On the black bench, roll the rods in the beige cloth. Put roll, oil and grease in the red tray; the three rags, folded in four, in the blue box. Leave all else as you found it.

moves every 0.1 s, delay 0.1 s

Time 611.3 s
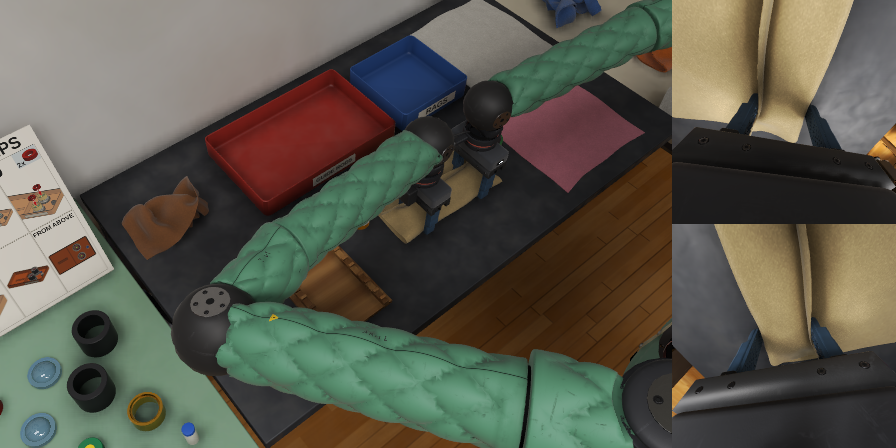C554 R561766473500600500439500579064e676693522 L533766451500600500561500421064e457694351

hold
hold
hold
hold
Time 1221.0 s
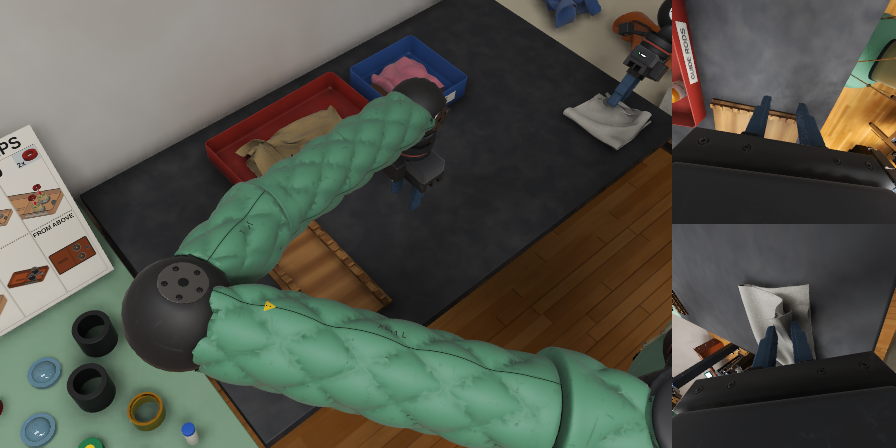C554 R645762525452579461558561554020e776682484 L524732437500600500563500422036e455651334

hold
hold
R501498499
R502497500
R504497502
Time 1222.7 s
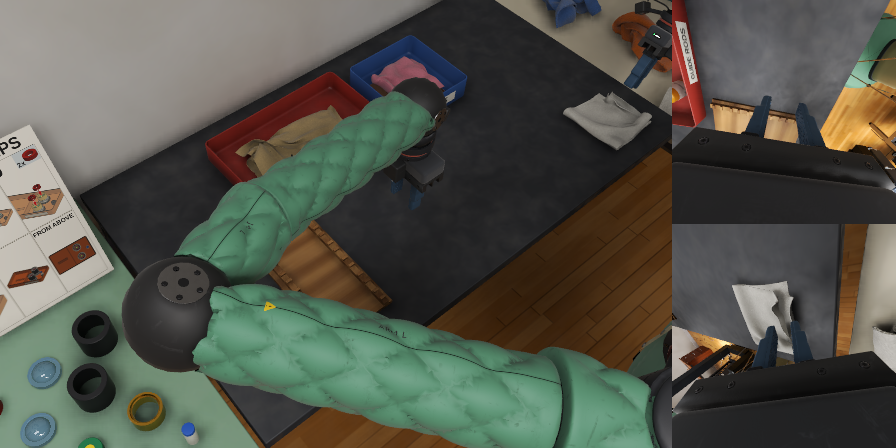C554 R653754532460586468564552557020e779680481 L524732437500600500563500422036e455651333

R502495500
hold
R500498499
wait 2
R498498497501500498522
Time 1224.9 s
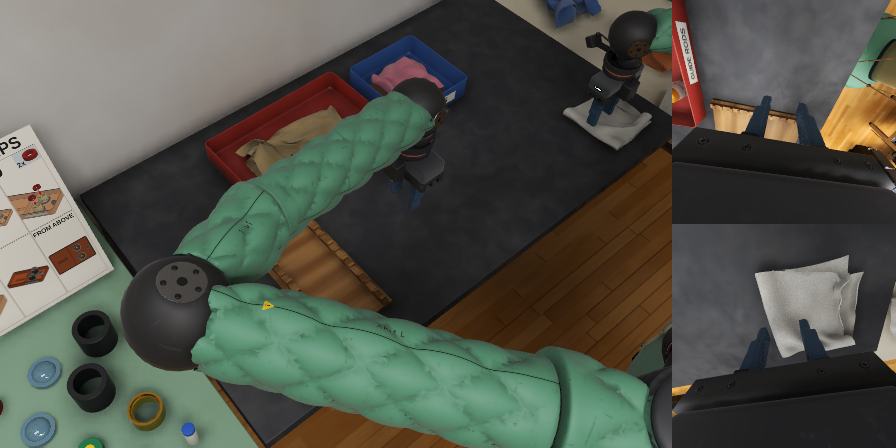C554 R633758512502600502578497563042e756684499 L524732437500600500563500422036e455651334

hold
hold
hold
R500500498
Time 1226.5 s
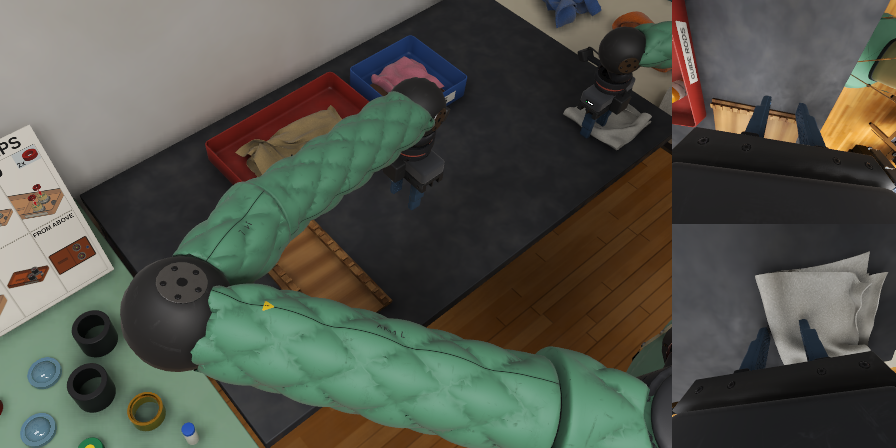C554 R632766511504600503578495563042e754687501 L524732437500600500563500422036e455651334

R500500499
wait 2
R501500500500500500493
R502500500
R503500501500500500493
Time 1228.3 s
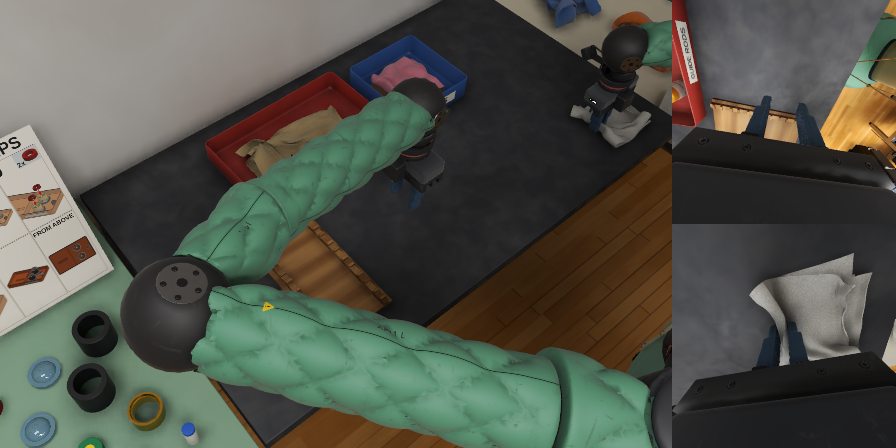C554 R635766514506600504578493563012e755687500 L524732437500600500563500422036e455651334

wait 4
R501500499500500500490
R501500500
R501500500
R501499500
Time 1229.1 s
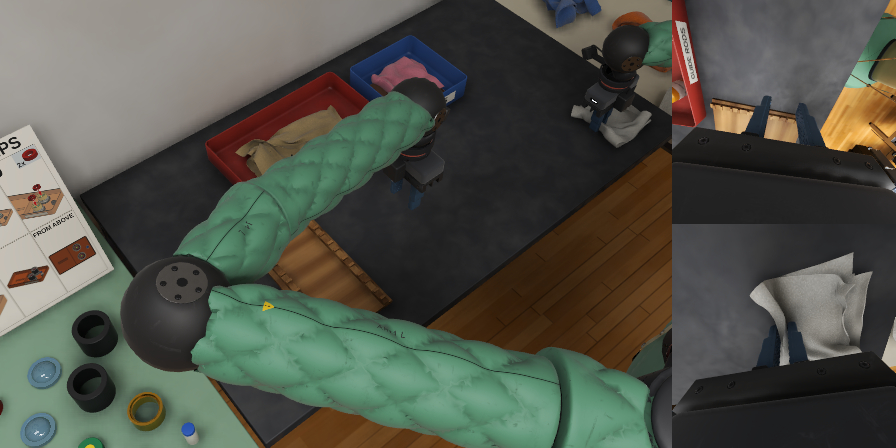C554 R635766514505600504577493563011e756687500 L524732437500600500563500422036e455651334

R501499499500500500495
R500500499500500500495
R500500499501500500495
hold
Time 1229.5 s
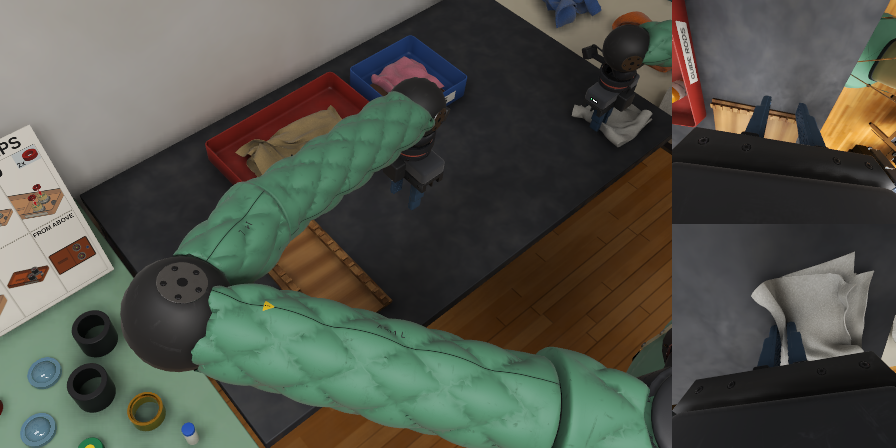C554 R635766514505600505577493563010e756687500 L524732437500600500563500422036e455651334

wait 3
R501498499
R501495499
R501491500
R501486501
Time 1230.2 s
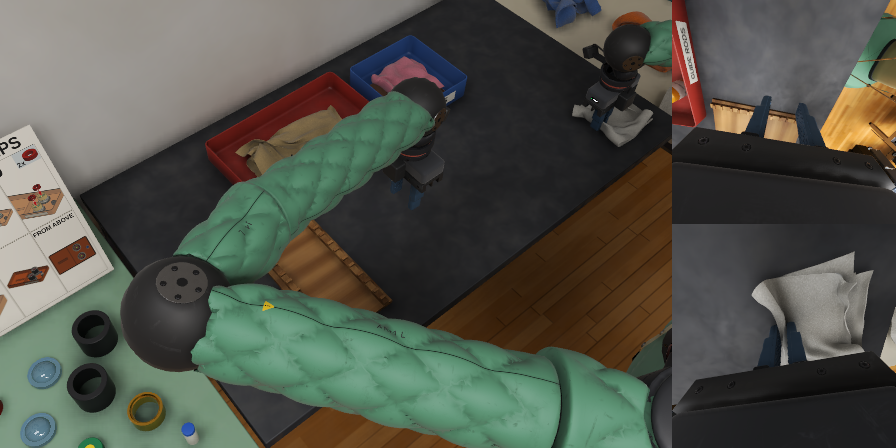C554 R636766514505600505577493563010e756687499 L524732437500600500563500422036e455651334

R501483501
R502481501
R501481502
R500481503499500500500
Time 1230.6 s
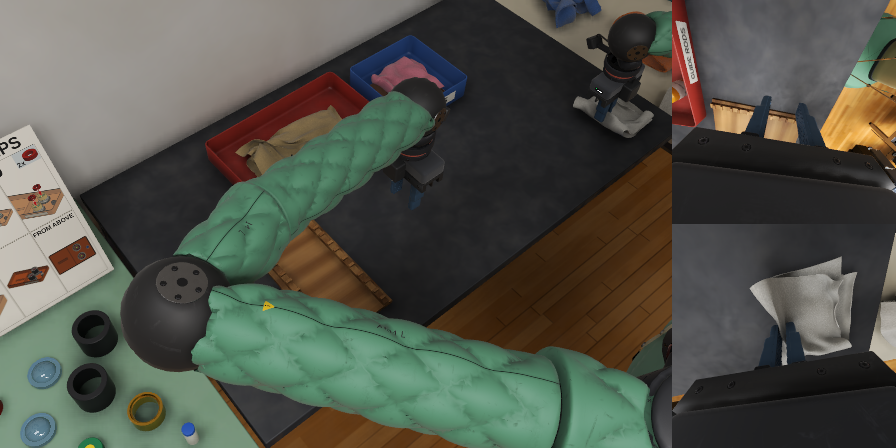C554 R636758515505600505577493563008e758685498 L524732437500600500563500422036e455651333

R500481503
R500481503500500501500
R499481504500500501500
R499482504e496493504
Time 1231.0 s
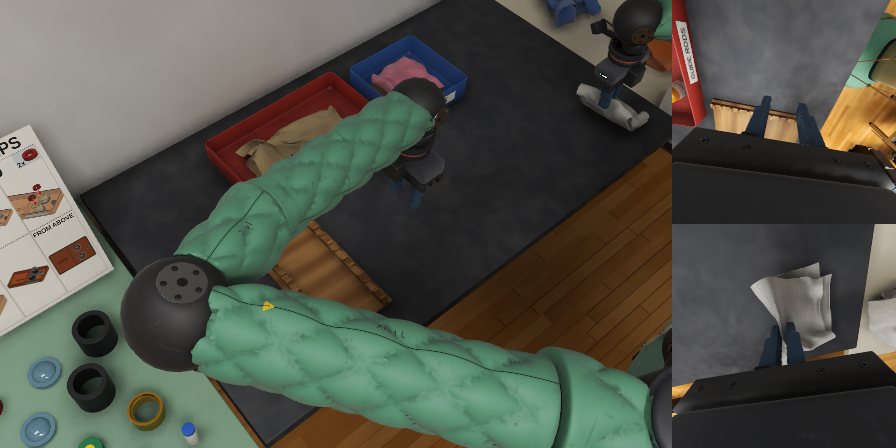C554 R636751518504600504577494563008e759683498 L524732437500600500563500422036e455651334

R498482504499501501500e494494504
R497481505
R496483506499500501500
R493484507
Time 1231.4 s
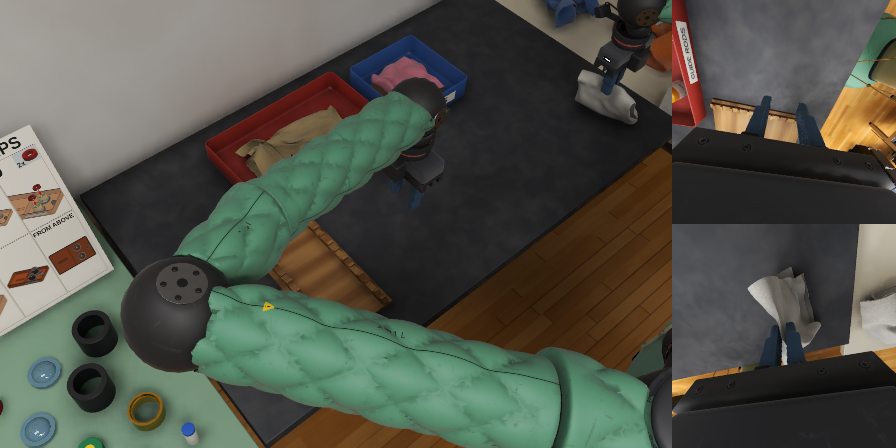C554 R636744520503600503578496562008e758681498 L524732437500600500563500422036e455651333

R491485507
R490487507500500501500
R489488508499500501500
R488488508
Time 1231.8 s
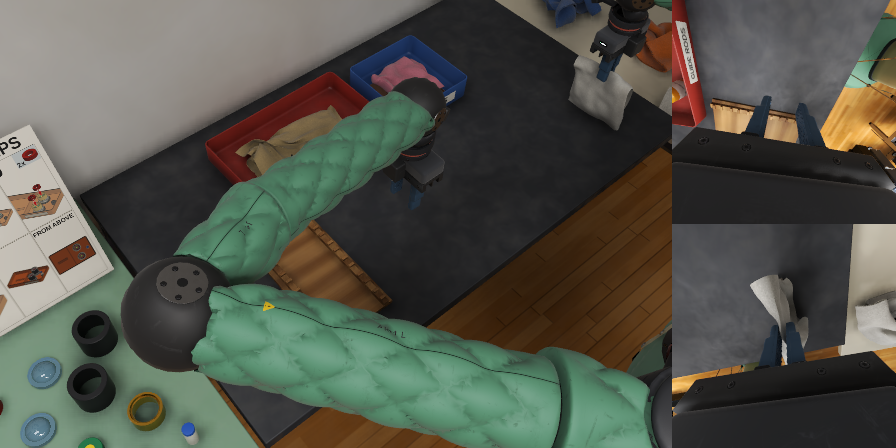C554 R632739523502600502578497563008e755680500 L524732437500600500563500422036e455651333

R487489508500500501500
R488490507500500501500
R490491507
R491491505500500501500
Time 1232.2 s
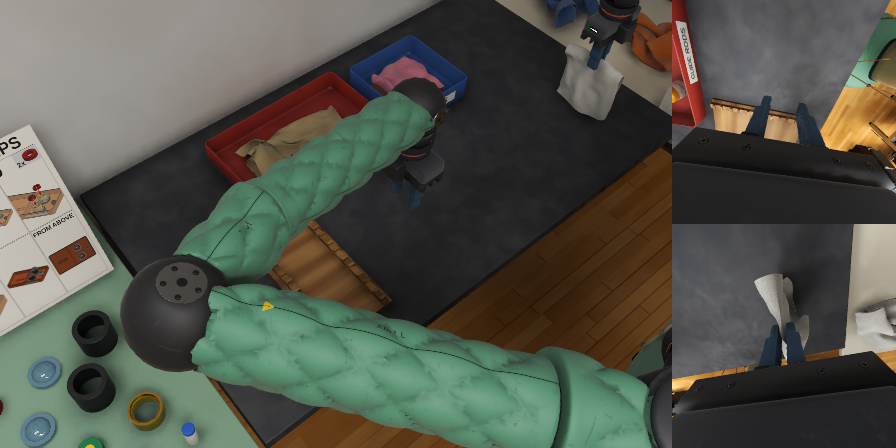C554 R627734528501600501578499563008e751680503 L524732437500600500563500422036e455651333

R493493503
R496495502500500500500
hold
hold
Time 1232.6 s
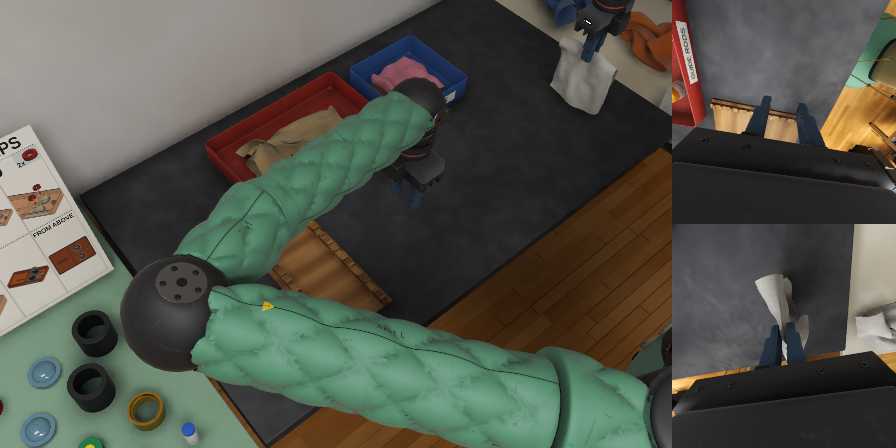C554 R624732530500600500578500563008e748680505 L524732437500600500563500422036e455651333

hold
hold
hold
hold
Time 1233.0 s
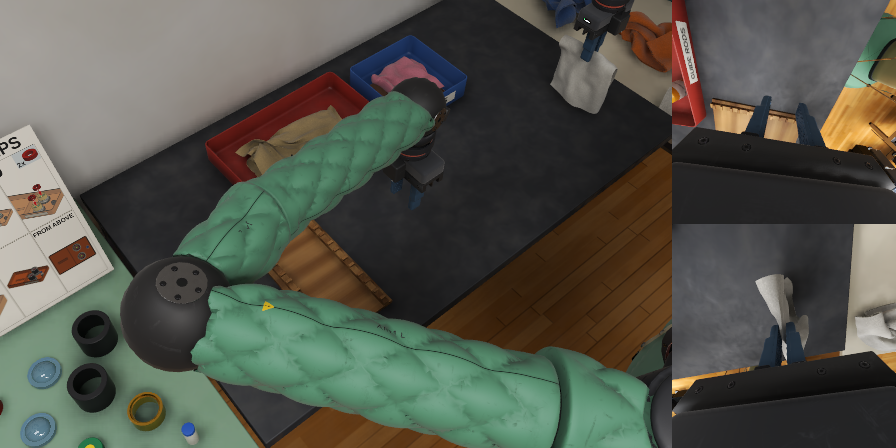C554 R624732530500600500578500563008e748680505 L524732437500600500563500422036e455651333

hold
hold
hold
R497498501
R493498503
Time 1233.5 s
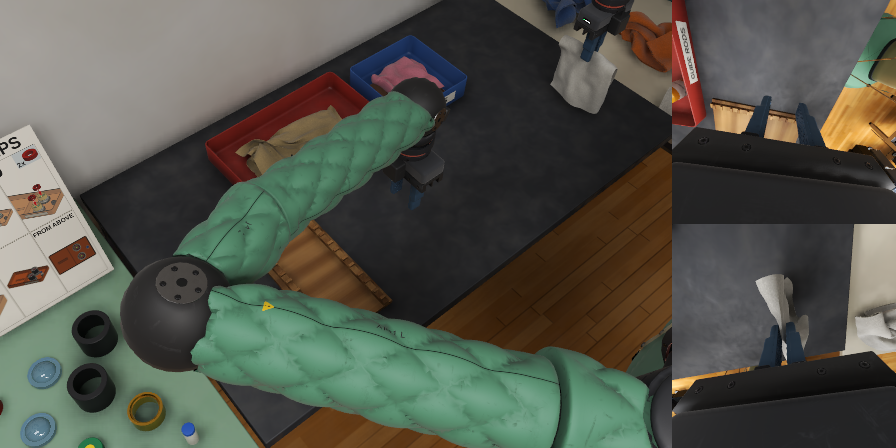C554 R624732530500600500578500563008e748680505 L524732437500600500563500422036e455651333

R488498507
R483498511e477499512
R479499514e474500513
R476498515e471501514
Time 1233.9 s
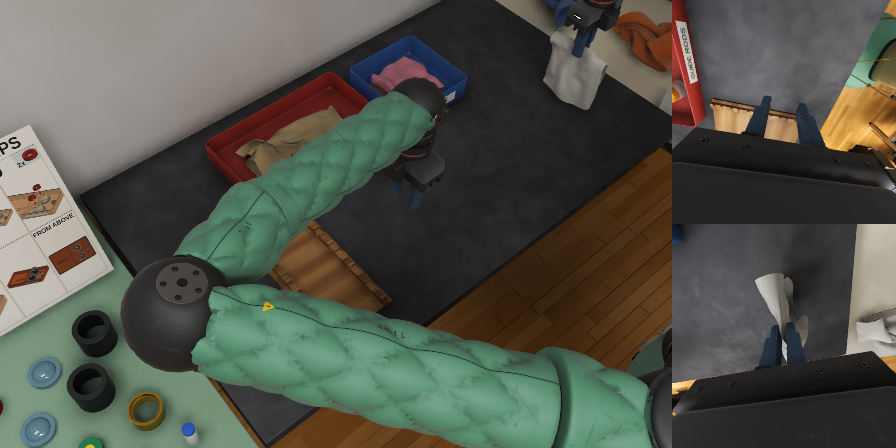C554 R617732534500600500578500563008e740679509 L524732437500600500563500422036e455651334

R475498516e469501514
R475497516
R475498516
R475499517
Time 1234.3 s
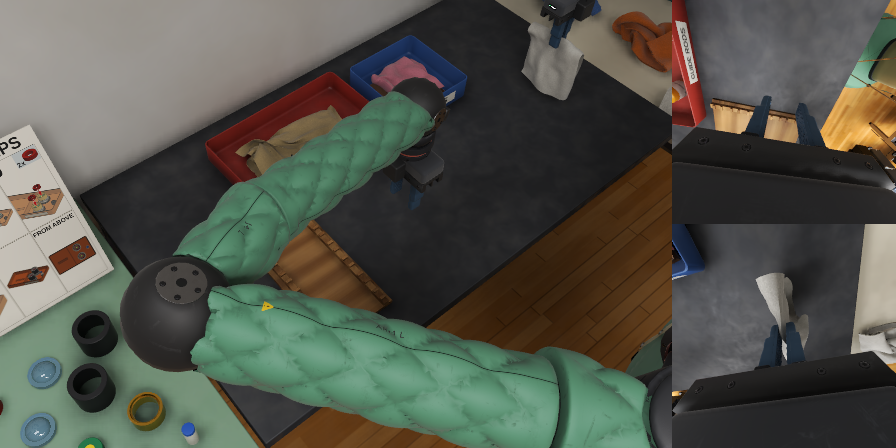C554 R608732541500600500578500563008e731679513 L524732437500600500563500422036e455651333

R475499516
R475498515
R476498515
R476499514e469501508
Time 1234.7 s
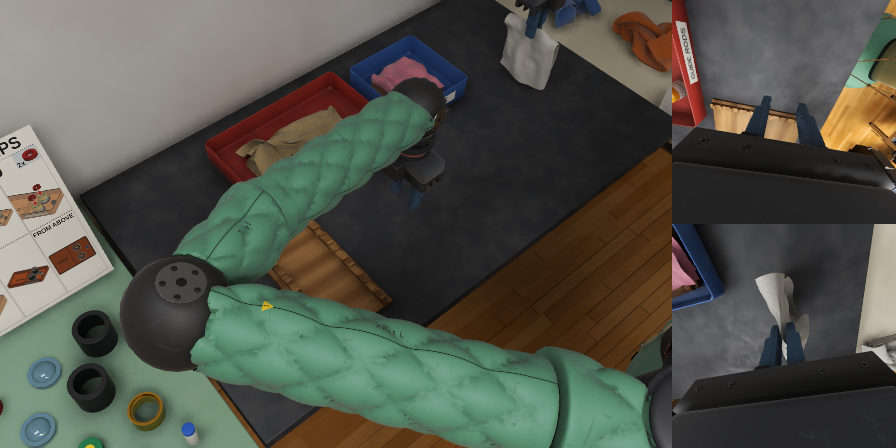C554 R596732549500600500578500563008e719680517 L524732437500600500563500422036e455651333

R475499514e466501508
R476499513e467501507
R476500513e467503506
R475500514e464503506
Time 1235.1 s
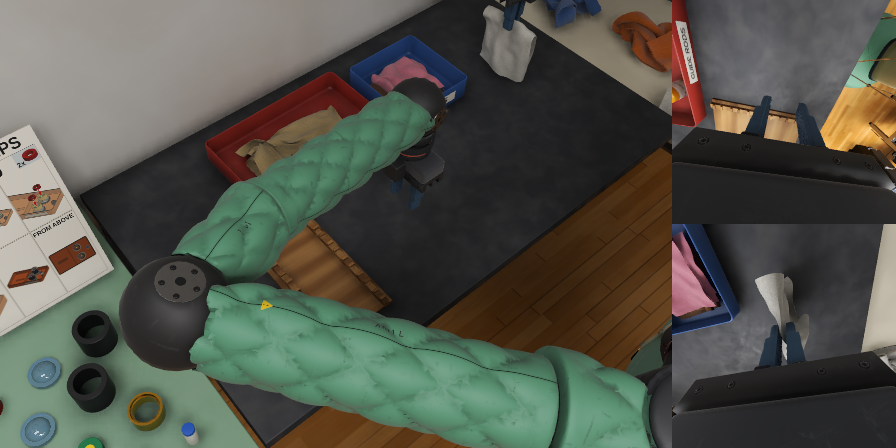C554 R586733556500600500578500563008e708680520 L524732437500600500563500422036e455651334

R475500513e465501505
R475500512
R475498511
R475499507
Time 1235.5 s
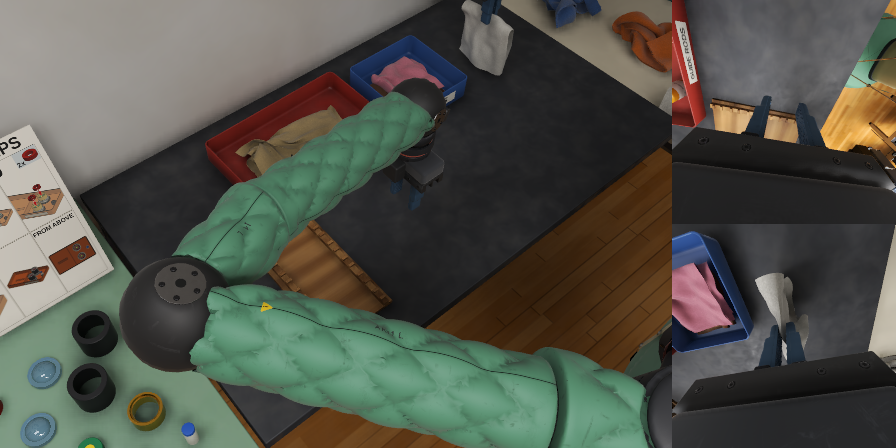C554 R574734563500600500578500563008e693680522 L524732437500600500563500422036e455651333

R476500501501500500500
R480500496501500499500
R483499491501500499500
R483499488502500499500
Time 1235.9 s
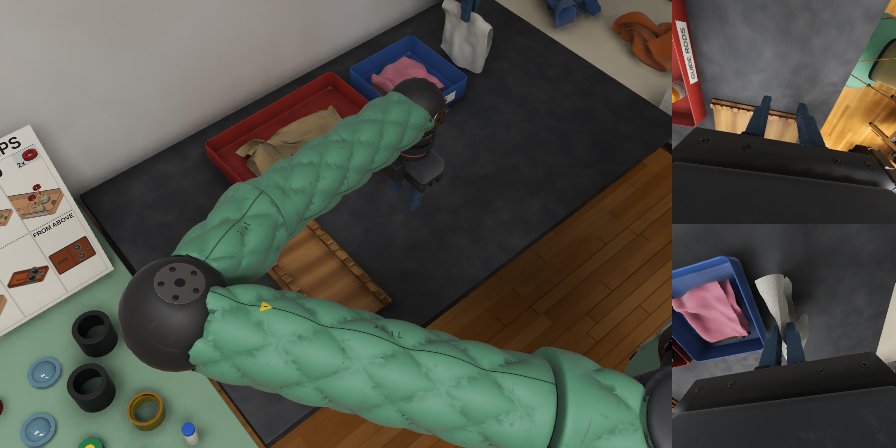C554 R565735564501600500578499563008e685680523 L524732437500600500563500422036e455651333

R484500488
R484500488
R485500488501500499500e478500499
R485500488
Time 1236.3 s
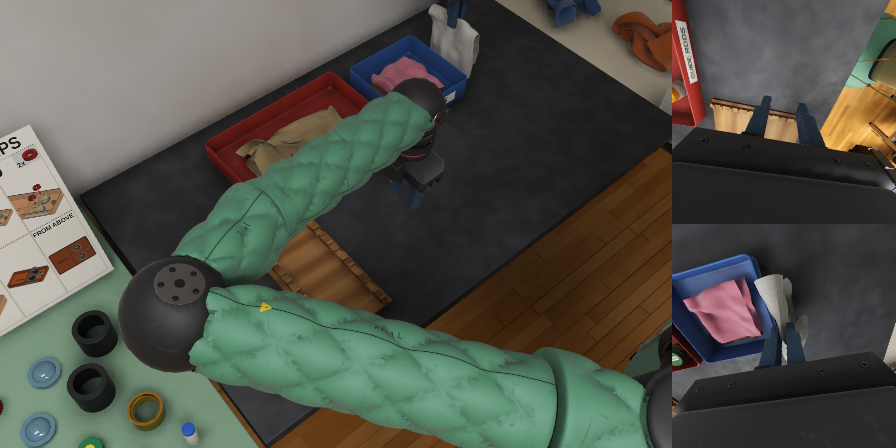C554 R556735559502600502578497563008e677680523 L524732437500600500563500422036e455651333

R484500487501500499500
R486502488501500499500
R487501488501500499500
R488502489501500498500
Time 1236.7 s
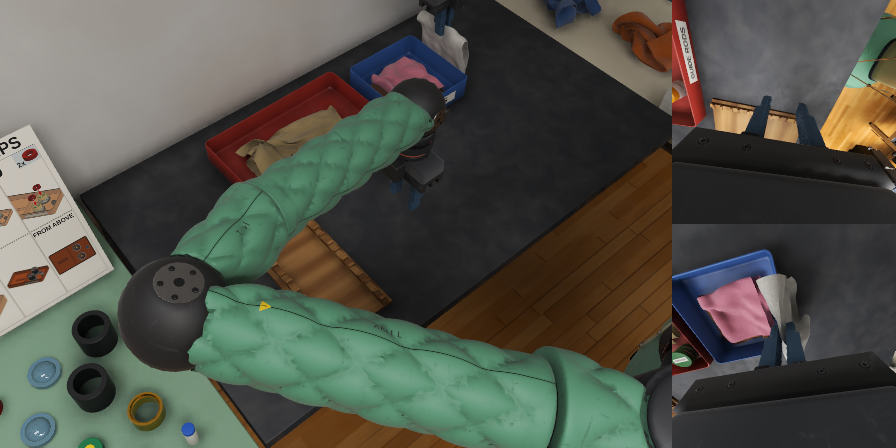C554 R550736555504600503578495563008e672680523 L524732437500600500563500422036e455651333

R489502490502500498500
R490503491
R491503491501500499500
R492503491501500498500
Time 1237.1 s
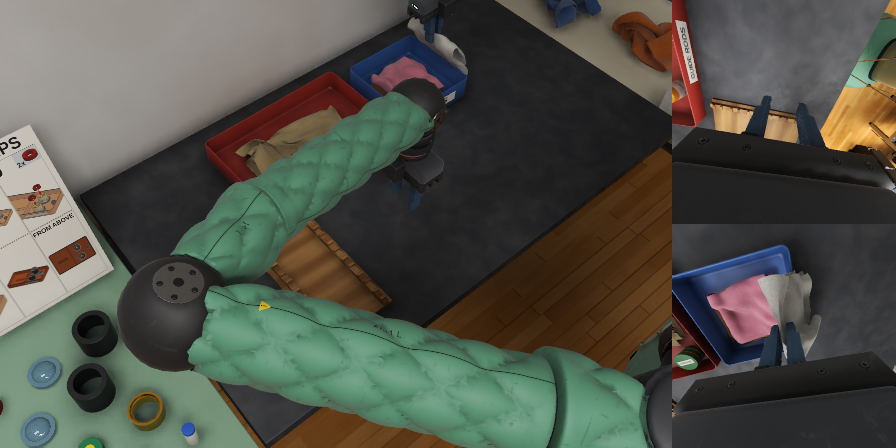C554 R545738551506600505577492563008e667681522 L524732437500600500563500422036e455651333

R491503491502500498500e480501497
R491504491502500498500e479501497
R491504491
R491505492501500498500
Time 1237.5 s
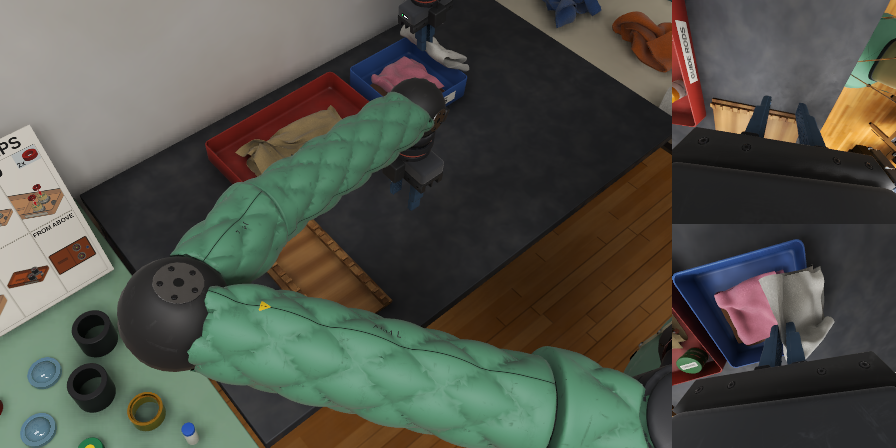C554 R541740547509599508577488562008e661680521 L524732437500600500563500422036e455651333

R492505492502500498500
R493505493502500499500
R494505493502500499500
R494505493501500498500
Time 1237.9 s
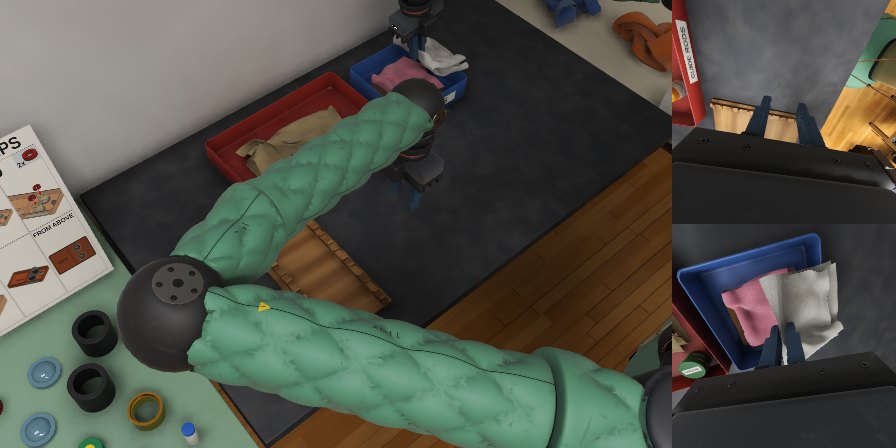C554 R537743544512599510577485562008e657681521 L523732437500600500563500422036e455651333

R493506493501500498500
R494506494502500499500
R495506494502500499500
R495507494501500498500
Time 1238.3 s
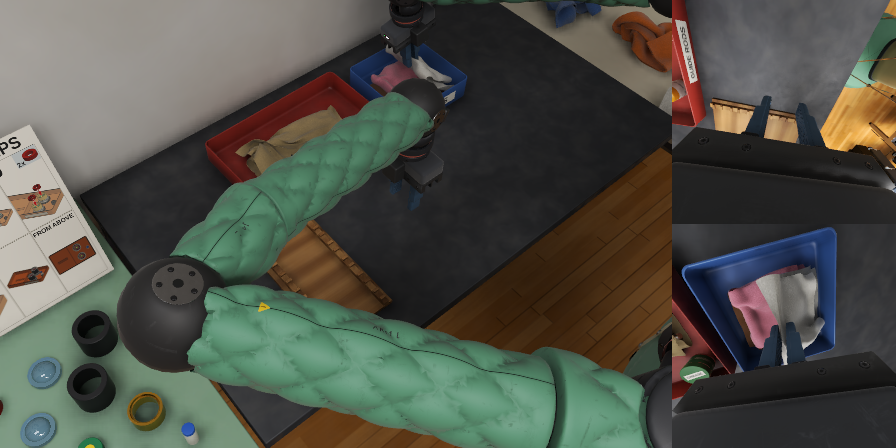C554 R534746541514598512576482562008e652682520 L523732437500600500563500422036e455651333

R495507494501500498500
R495506494502500499500
R495506495502500499500e483504495
R495505495501500499500e482504495
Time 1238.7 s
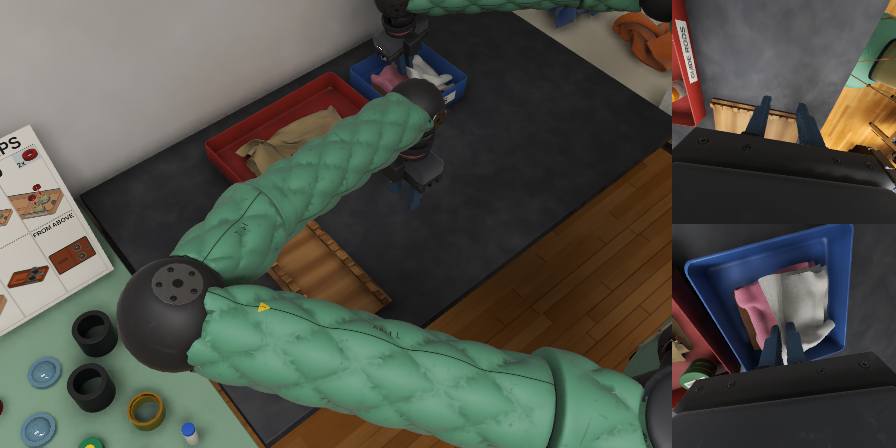C554 R531750539517598514576478561008e648684519 L523732436500600500563500422036e455651333

R496505495501500499500e484506495
R497507496501500499500e484508496
R496506496501500499500
R496506496501500499500
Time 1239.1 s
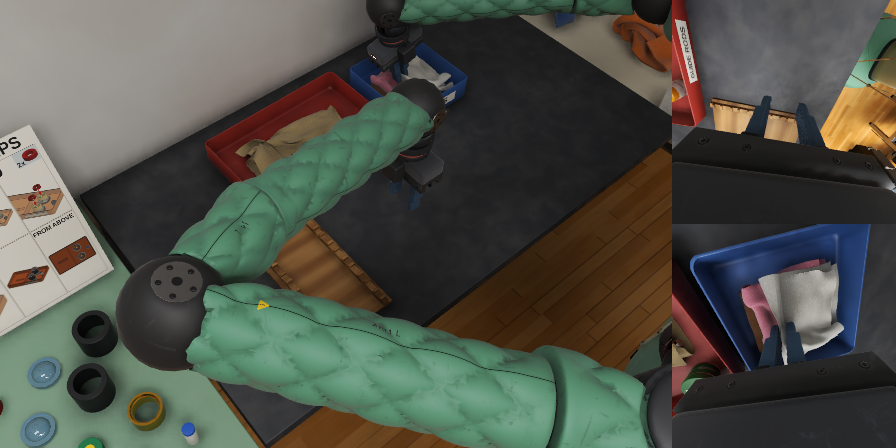C554 R528753537519597516575476561008e644684518 L523732436500600500563500422036e455651333

R496503496501500499500
R498506495501500499500
R498506496501500499500
R498505497
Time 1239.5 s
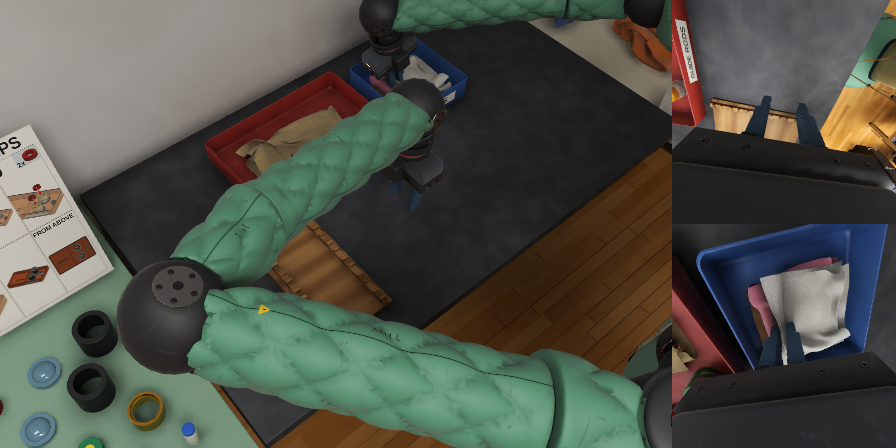C554 R526757535521596517575473561008e641686517 L523732436500600500563500422036e455651333

R498503498
R500501498
hold
hold
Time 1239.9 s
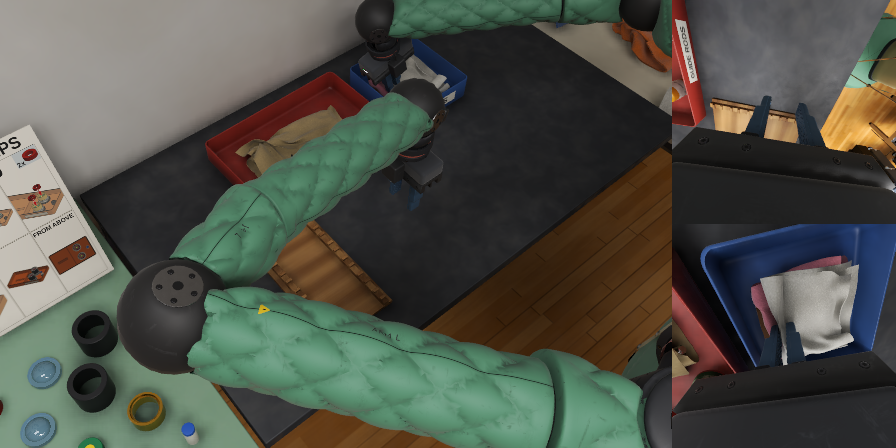C554 R525758535521596517575473560008e640686516 L523732436500600500563500422036e455651333

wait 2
R501499500
R502499501
hold
R502499500
hold
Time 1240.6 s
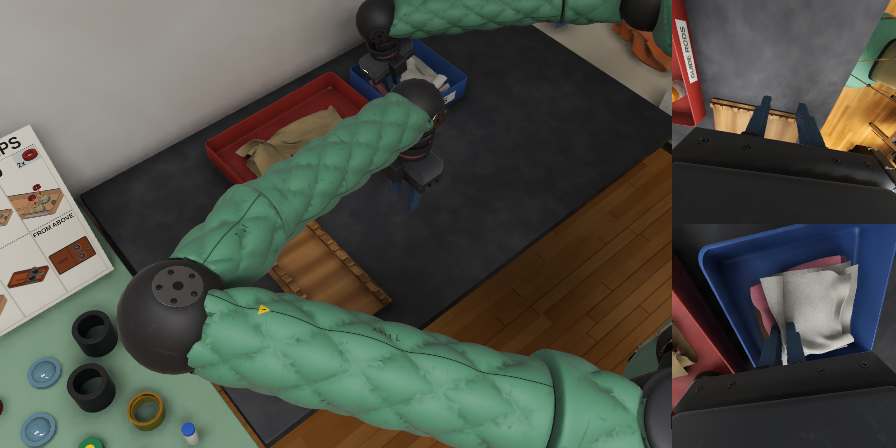C554 R525758535521596517575473561008e640687516 L523732436500600500563500422036e455651333

hold
R500498499500500499520
R499497498
R499496497
R499495498
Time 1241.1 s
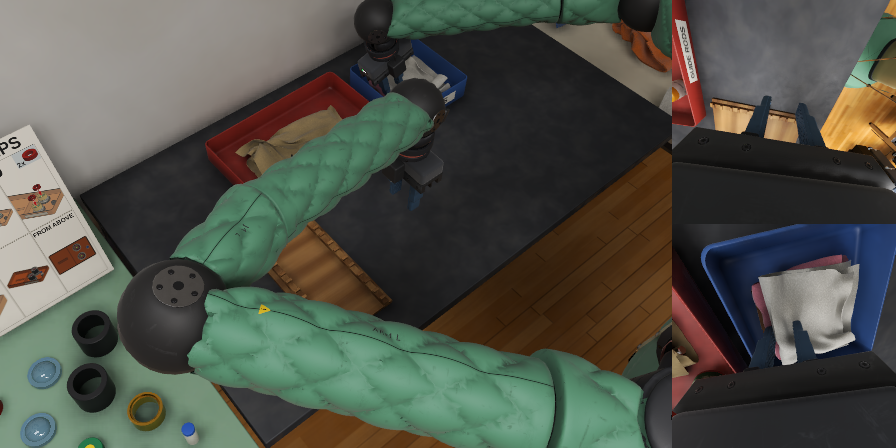C554 R525758534522596517574472561028e639687516 L523732436500600500563500422036e455651333

R499495498
R499495498
R500496498
R501497499
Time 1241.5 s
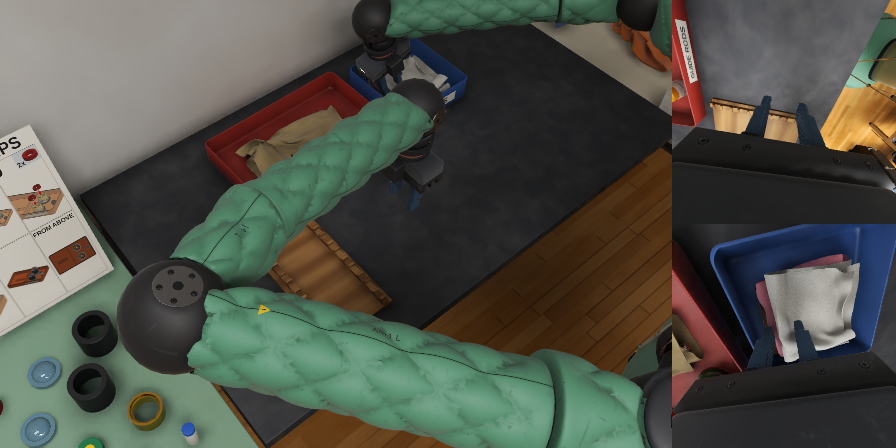C554 R524757534522596517575472561028e638686516 L523732436500600500563500422036e455651333

hold
hold
R501497499500500501500
R500495499
R499491498499500502500
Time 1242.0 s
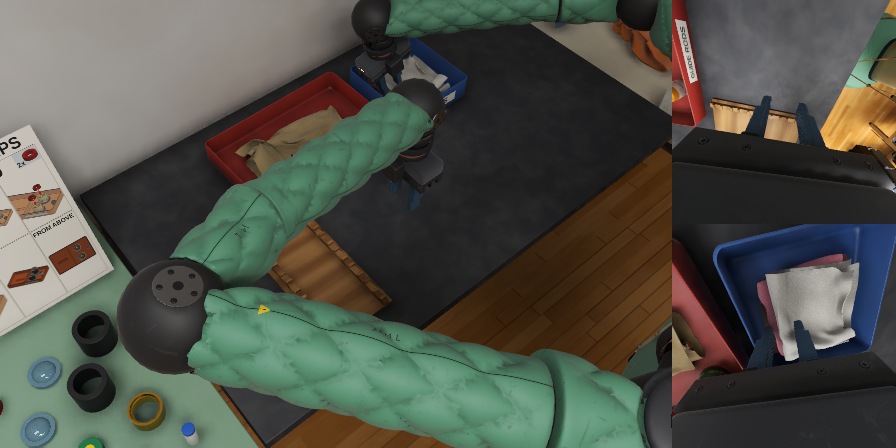C554 R524756533521596517575473561028e638686516 L523732436500600500563500422036e455651333

R498488497498500503500
R499486498497500503500
R500484498497500504500
R502484500497500504500
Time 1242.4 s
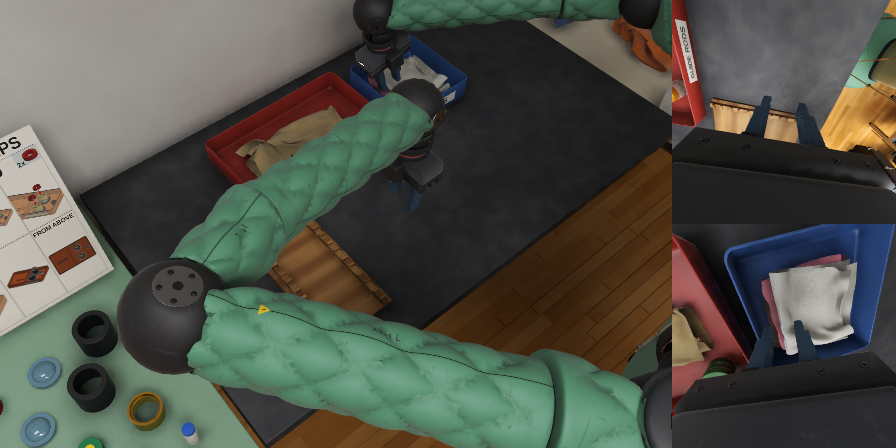C554 R522752533518597515576477561028e639685516 L523732436500600500563500422036e455651333

R503484501497500503500
R504485501497500503500
R504488501498500503500
R503491501e497500499
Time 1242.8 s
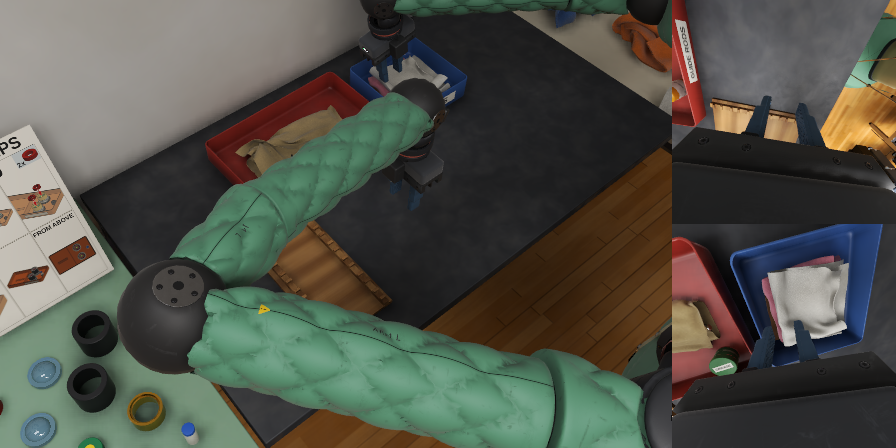C554 R523746533513599510577483562028e643684517 L523732436500600500563500422036e455651333

R502494500499500501500e494499498
hold
R501498500
hold
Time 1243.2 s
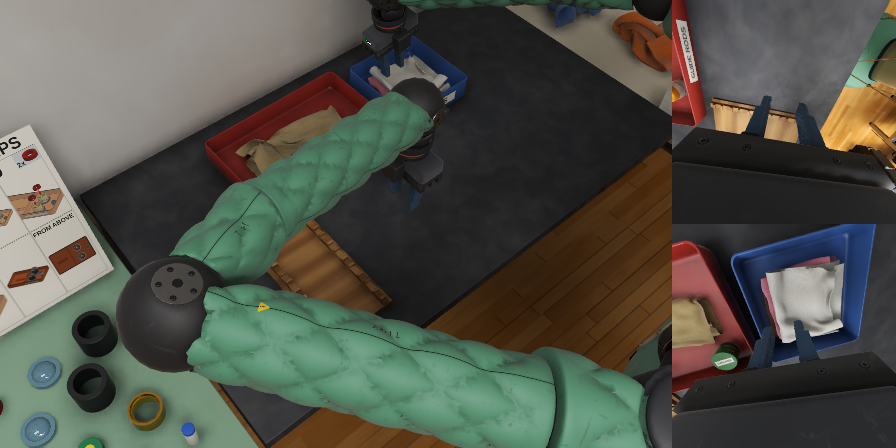C554 R524743533511599509577486562028e644682518 L523732436500600500563500422036e455651333

hold
R505497498500500501540 L500498498500500500540
R510495497500499501540 L499497496500500500540
R517492496499498501540 L496496493500500501540
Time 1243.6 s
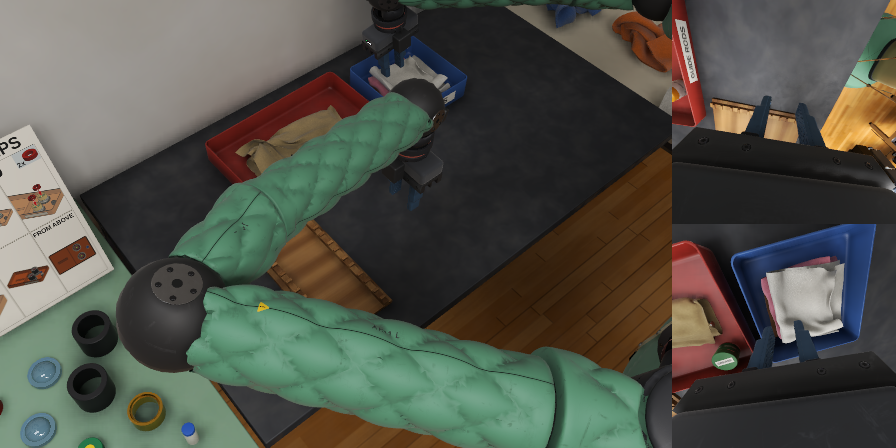C554 R524743533511599509577486562031e645682518 L523732436500600500563500422036e455651333

R524489495498496501540 L494495490500500501540
R529488493498495501540 L492494487500500500540
R532486492498495502532 L490493485500500500527
R534485492498495502500e531497505 L489493484
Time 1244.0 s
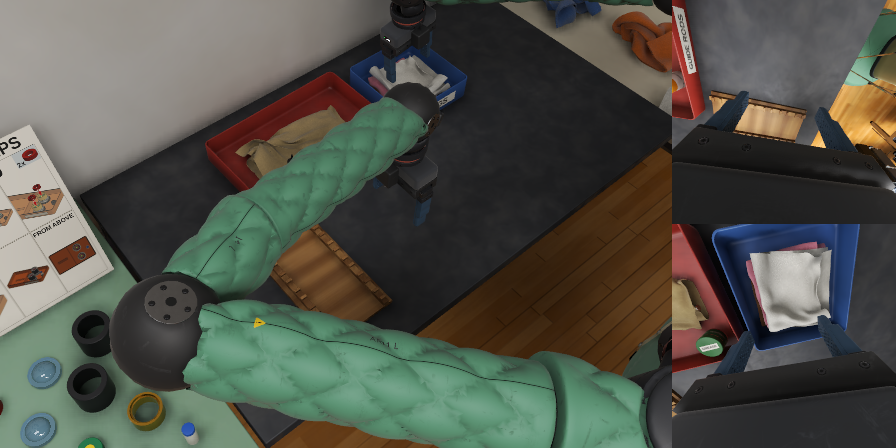C554 R533740531509599508574488567100e656681520 L520731432500600500563500422104e454651327

R535486492497495501500 L489493485
R535486492497495501500 L489494486
R534487492498495502500 L489494486e499501485
R535489491498495501500 L490494486e500499486
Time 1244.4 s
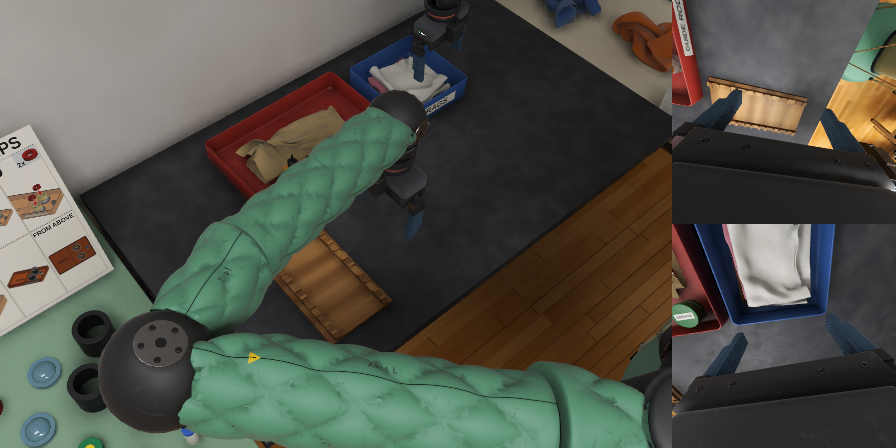C554 R550733527505600505568493573110e676679523 L514728425500600501563500422110e453652315

R535490490498496501500 L491494487
R535492489498497501500 L492495488
R535494489499497500500 L492495489
R536495489499496500500 L492496489
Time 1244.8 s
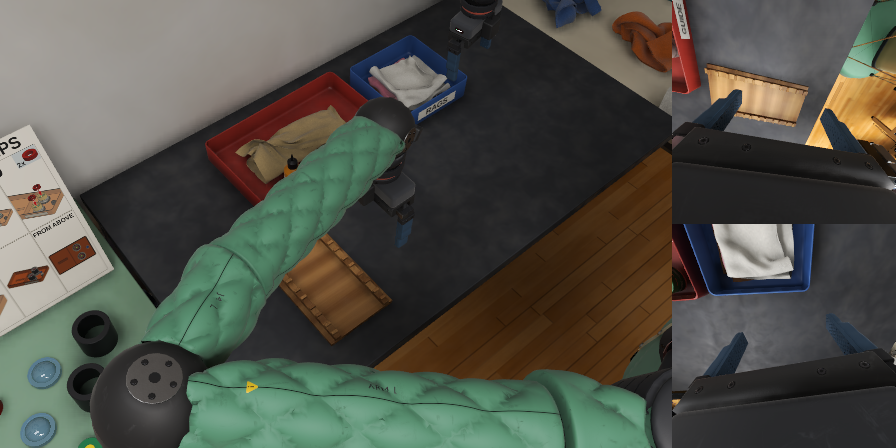C554 R563730523503600503564496577110e688679523 L510726420500600500563500422110e453652309

R535495489499496500500e529499497 L492496489
R536495489499497500500e531499496 L492495489
R535494488499497501500e529499496 L492495489
R534495488499497501500 L492496489
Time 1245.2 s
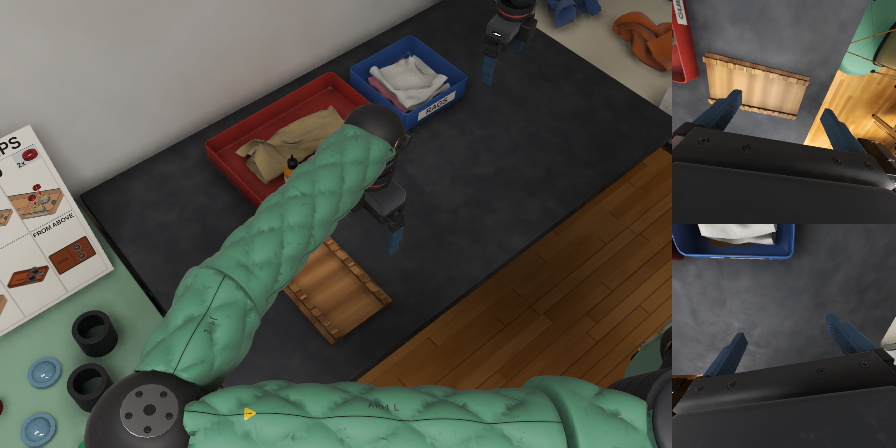C554 R578728519502600503560497580110e704678521 L506725415500600500563500422110e453652302

R535494489499497500500 L491495489
R536494489499496500500 L491494489
R535495489499496501500 L492496489e501500493
R531495490499497501500 L493496490
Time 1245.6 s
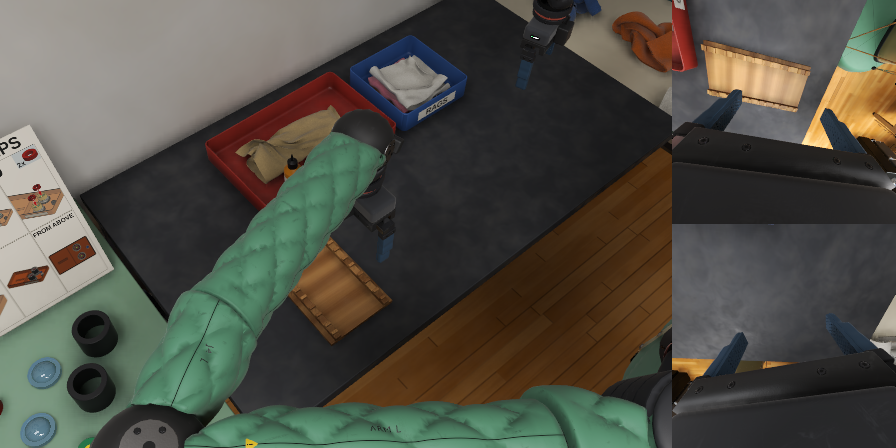C554 R594726514501600502555498583110e720678517 L502723411500600500563500422110e454655295

R526495491499498500500 L495496492
R519497493 L496498494
R511498496499499500500 L497498496
R505498498
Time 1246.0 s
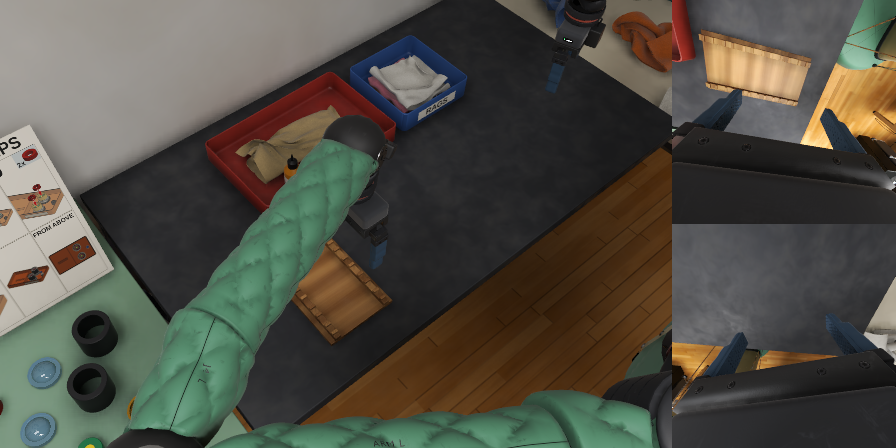C554 R605725510500600501552499585110e731678513 L500722408500600500563500422110e454655290

L500499499
hold
hold
hold
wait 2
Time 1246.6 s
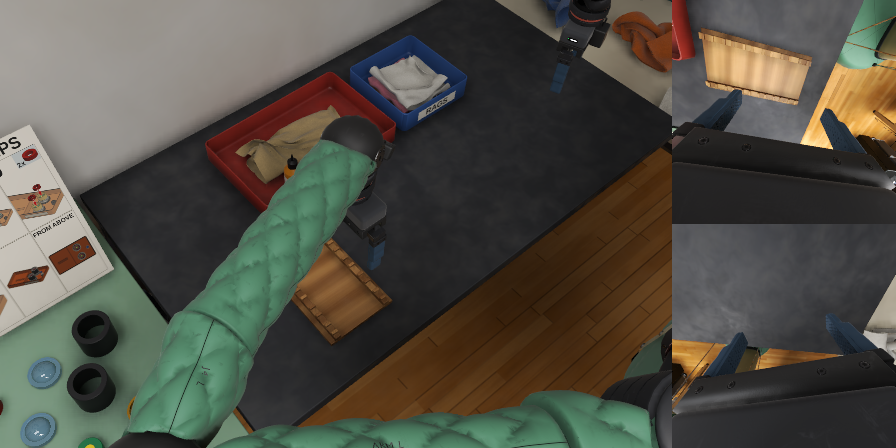C554 R606725510500600500552500586110e733678512 L499722407500600500563500422110e454655290

R500499498 L501499499
hold
hold
hold
hold
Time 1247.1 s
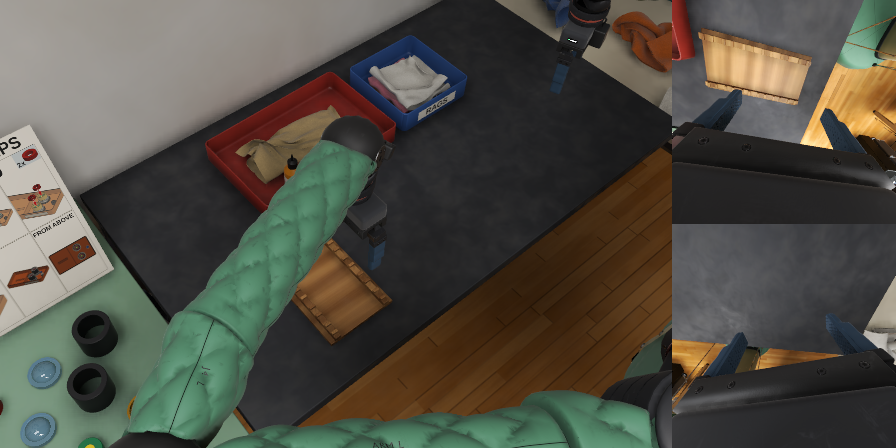C554 R606725509500600500552500586110e732678512 L499722407500600500563500422110e454655290

hold
hold
hold
hold
